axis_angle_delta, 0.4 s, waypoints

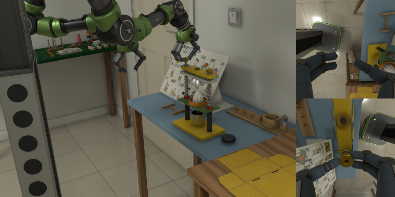R 549 145 299, -2 0 -100, -94 -33 2, 21, tips 0 -19 129, 12 18 130, -12 20 130. L 302 156 282, 0 0 -100, 99 13 0, 34, tips 0 27 130, 12 -25 131, -12 -25 131. Base. Camera 59 -1288 732, 20 91 -37, 97 -24 -7

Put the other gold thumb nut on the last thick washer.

right position: 0.0 0.0 -0.8; gripper: 0.7; thumb: 0.0 0.3 -0.2; index: 0.0 -0.3 -0.2; middle: 0.0 -0.4 -0.2
left position: 0.0 0.0 0.0; gripper: 3.4; thumb: 0.0 0.0 0.0; index: 0.0 0.0 -0.1; middle: 0.0 0.0 0.0
base: 0.0 0.0 0.0
